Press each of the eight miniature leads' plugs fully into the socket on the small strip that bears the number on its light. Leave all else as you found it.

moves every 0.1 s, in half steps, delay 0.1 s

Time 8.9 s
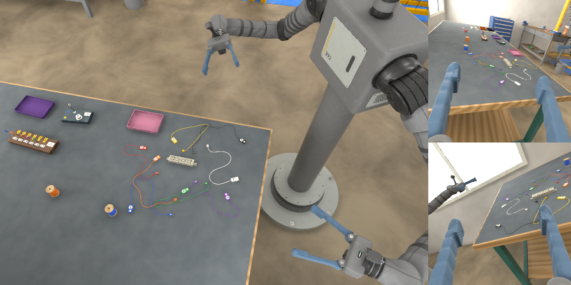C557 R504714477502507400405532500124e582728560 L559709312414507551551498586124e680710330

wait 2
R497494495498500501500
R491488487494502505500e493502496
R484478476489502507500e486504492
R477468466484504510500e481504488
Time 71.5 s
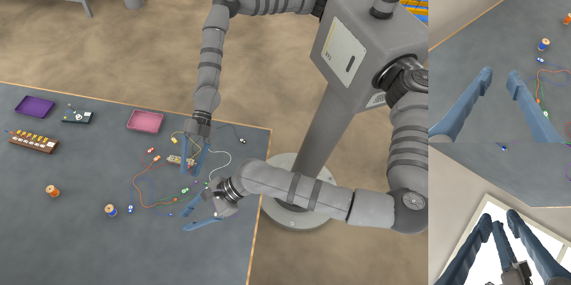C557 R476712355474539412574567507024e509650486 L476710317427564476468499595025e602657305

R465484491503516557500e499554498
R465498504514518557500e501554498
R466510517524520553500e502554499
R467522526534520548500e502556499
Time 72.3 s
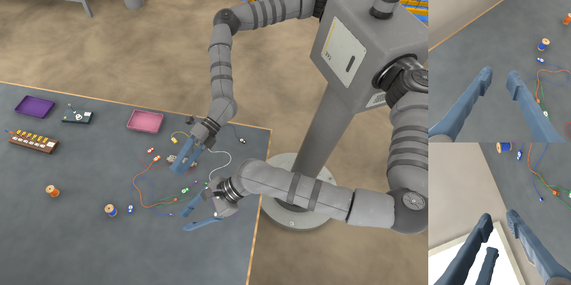C557 R465717361436539434525592530024e510668485 L476710317427564476468499595025e602657305

R490528533564504530500e512534474
R498530533566500524500e512532474
R507532531565496520500e512530474
R511532533563492513500e513528477
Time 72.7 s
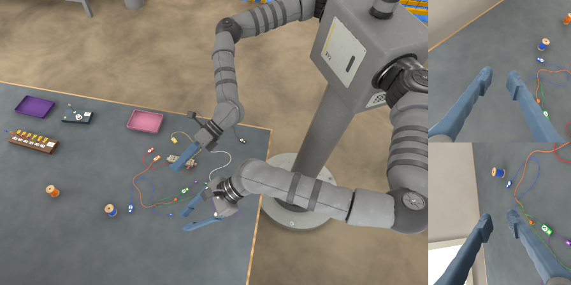C557 R465722367428551452510576564024e512674481 L476711317427564476468499595025e602657305

R515532532560490510500e512526481
R518528531557486505500e512522481
R519528527553486504500e512520483
R520524525546486501500e509518484
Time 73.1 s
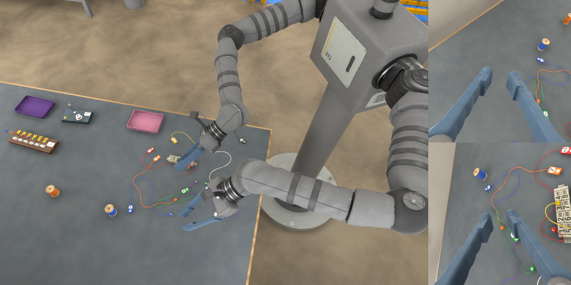C557 R468728373429562467501548588024e514678478 L476710317427564476468499595025e602657305

R521520521540486500500e508516486
R518516518534486498500e507512490
R512512514528488498500e507510492
R510510509520492498500e504508493
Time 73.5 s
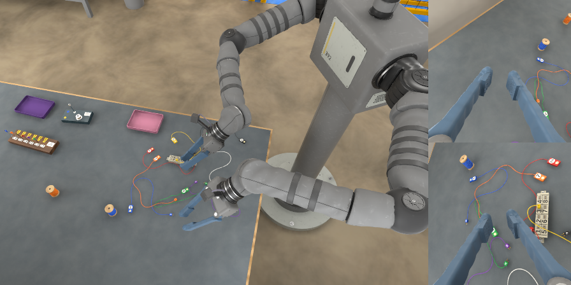C557 R471731376432569475493527596024e515681476 L476711317427564476468499595025e602657305

R506506506513494498500
R503504503
hold
hold
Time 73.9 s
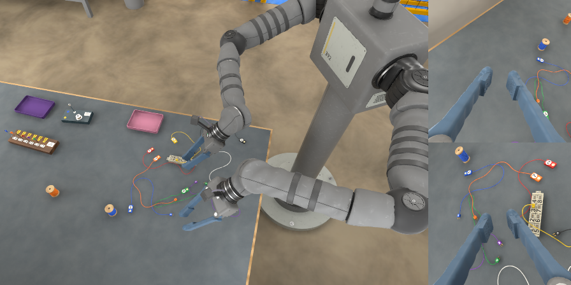C557 R472732377433571478490522597024e515681475 L476710317427564476468499595025e602657305

R500510500500500500512
R500522500
R502538501
R500548500
R500554500
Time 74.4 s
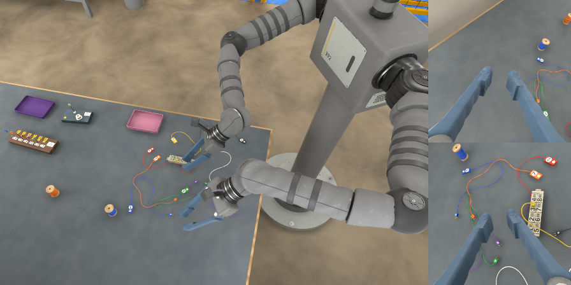C557 R472736377433571478491521597030e516684475 L476711317427564476468499595025e602657305

R500554500
R500544500
R502532501
hold
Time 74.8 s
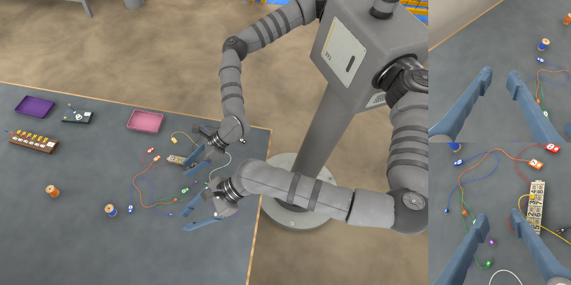C557 R472745377433571478491521597036e518688474 L476711317427564476468499595025e602657305

R500506500
hold
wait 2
R501500502500500500471
R501504502
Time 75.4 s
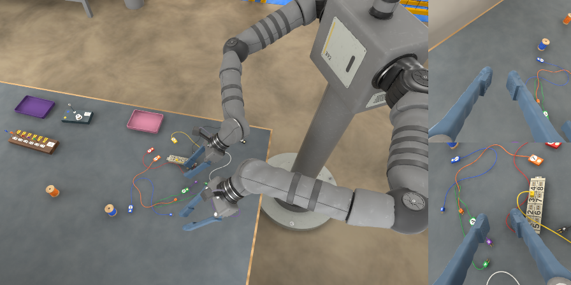C557 R472747377433571478490521597036e518688474 L476710317427564476468499595025e602657305

R501510502
R499516502
R500520500
R500520500
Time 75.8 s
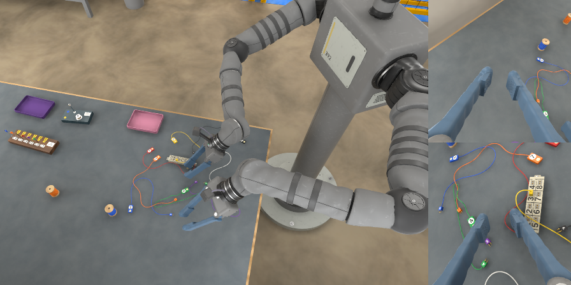C557 R472749378433571478491521597015e518689474 L476711317427564476468499595025e602657305

R500516500
R500512500
R500510500
R500510500
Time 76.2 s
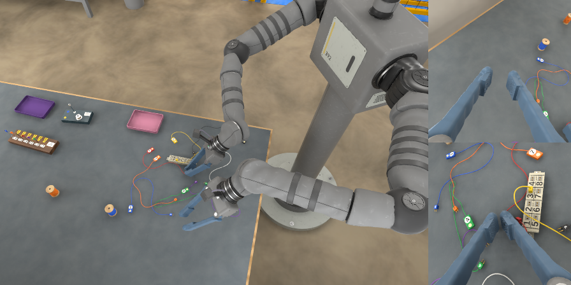C557 R472751377433571478491521597004e519691474 L476711317427564476468499595025e602657305

hold
R500504500
hold
hold
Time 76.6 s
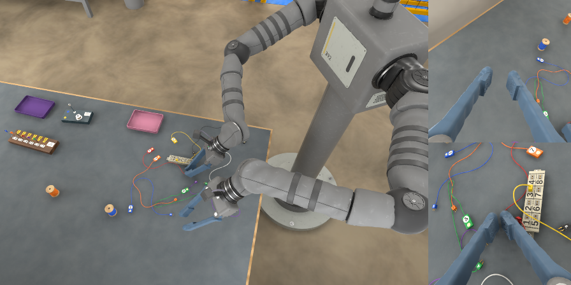C557 R472752377433571478490521597004e519691474 L476710317427564476468499595025e602657305

R500506500
R502506501
R511506499
R521506498
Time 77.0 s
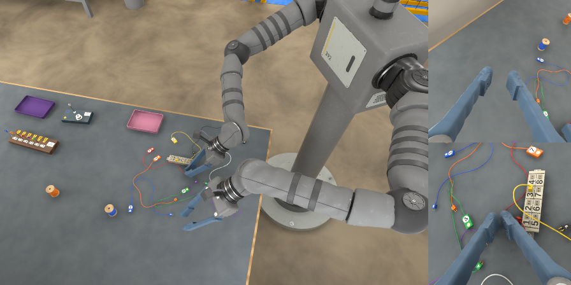C557 R472752378433571478490521597004e519691474 L476710317427564476468499595025e602657305

R539506497
R551506499
R558506503499500498500
R559508512
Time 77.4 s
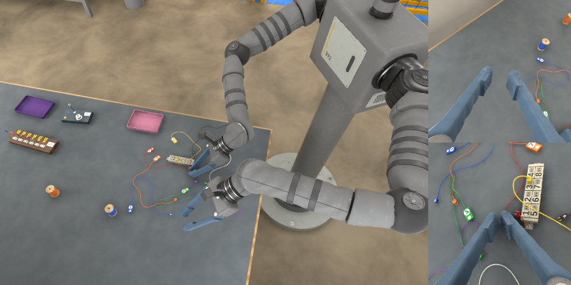C557 R478752377432570478490522597004e520693475 L476710317427564476468499595025e602657305

R557508519
R555508525
R554508527e500514519
R554508529
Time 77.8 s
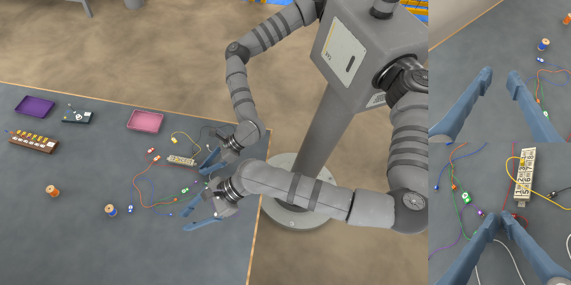C557 R487752381432570477490522597004e520696478 L476710317427564476468499595025e602657305

R543508524
R532508518
R519504512
R511500505
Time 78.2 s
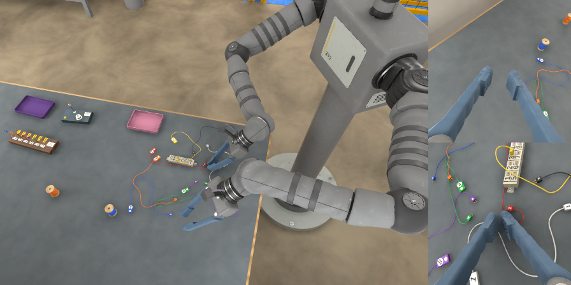C557 R494752384433570477490522597004e520697481 L476711317427564476468499595025e602657305

R505492504
R502482501
R500476500
R500476500
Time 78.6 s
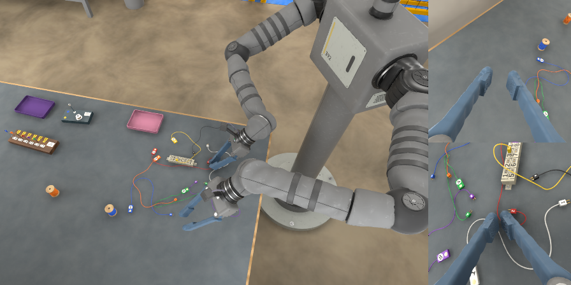C557 R495750385433571477491522597004e520697481 L476711317427564476468499595025e602657305

R500484500
hold
hold
hold
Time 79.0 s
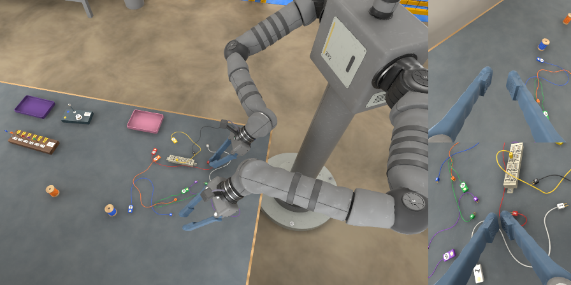C557 R495748385433571477491522597004e519696481 L476711317427564476468499595025e602657305

R498486501501490504532
R495474503503478509500
R490470505504456516500
R490476505504436522500
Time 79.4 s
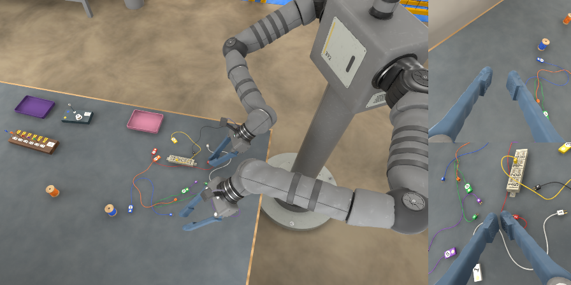C557 R494744385433568470477520595013e517693485 L476710317427564476468499595025e602657305

R488486507501424525500
R491494508498418527500
R491500508496418526500
R493504510494416527500
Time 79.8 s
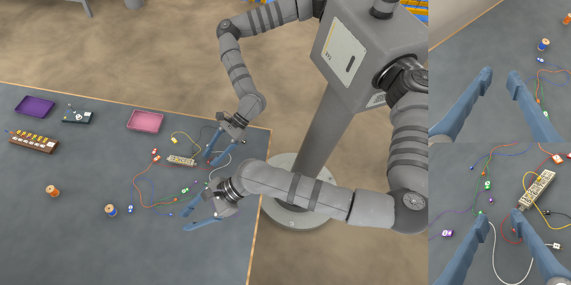C557 R492742386444557440433512573036e511684505 L476710317427564476468499595025e602657305

R495508511492416527500
R495510511488420526500
R497514511490434520500
R499516510492452512500
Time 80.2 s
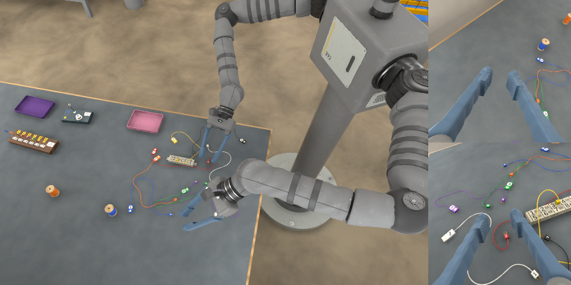C557 R491744388471546416406502534036e511680519 L476710317427564476468499595025e602657305

R502512507496474507500
hold
hold
hold
